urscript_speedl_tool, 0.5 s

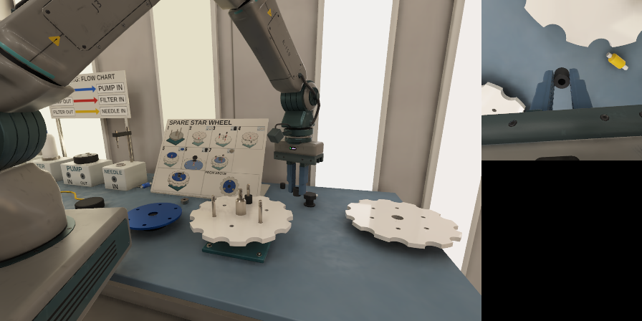R 138 207 567, 1 100 0, -73 1 68, 19. Base. Camera 1172, -1 23 97, 100 2 0

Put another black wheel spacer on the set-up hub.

speedl(in_tool([0.206, 0.016, -0.091, -0.01, -0.01, 0.07]), a=5)
rq_move(254)
set_base([0.000, 0.000, 0.000])
